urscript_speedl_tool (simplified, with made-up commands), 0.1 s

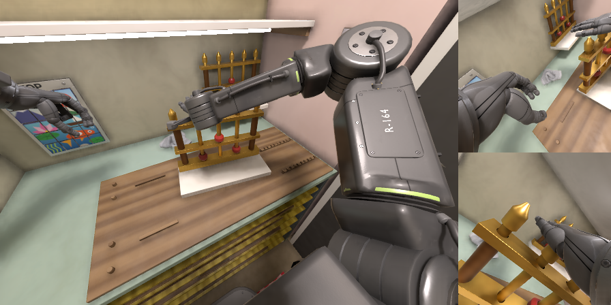R -117 268 468, -14 89 44, -27 -46 84, 26, tips 48 86 62, 22 121 82, 4 129 86, -15 122 82, -33 103 72. L -368 206 324, 26 97 1, 4 0 -100, 32, tips 13 -17 104, 19 -61 106, 5 -62 105, -8 -34 55, -18 -33 50. Base. Camera 490, 0 67 75, 100 0 0

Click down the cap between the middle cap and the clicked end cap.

right: speedl(in_tool([0.001, 0.027, -0.064, 0.00, 0.00, 0.00]), a=5)
right: rq_move(177)
right: set_thumb([0.000, 0.000, 0.000])
right: set_index([0.000, 0.000, 0.000])
right: set_middle([0.000, 0.000, 0.000])
right: set_ring([0.000, 0.000, 0.000])
right: set_little([0.000, 0.000, 0.000])
left: speedl(in_tool([-0.001, -0.005, 0.002, 0.00, 0.00, 0.00]), a=5)
left: rq_move(155)
left: set_thumb([0.000, 0.000, 0.000])
left: set_index([0.000, 0.000, 0.000])
left: set_middle([0.000, 0.000, 0.000])
left: set_ring([0.000, 0.000, 0.000])
left: set_little([0.000, 0.000, 0.000])
set_base([0.000, 0.000, 0.00])
